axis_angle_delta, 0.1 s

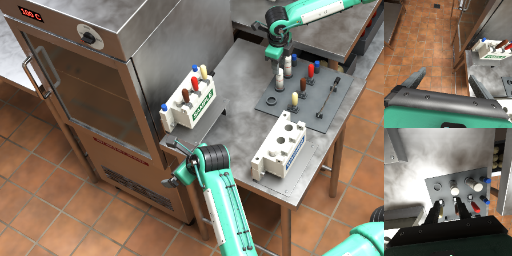R 691 -128 997, 0 0 -100, 17 -99 -1, 41. L 611 443 1166, 64 0 -77, 0 -100 0, 110. Camera -56 895 2398, 47 -37 -80, -75 -64 -15

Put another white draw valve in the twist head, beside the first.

right position: 1.3 -2.1 -1.8; rotation: -0.82 -0.53 -0.21 0.2
left position: 0.0 0.0 0.0
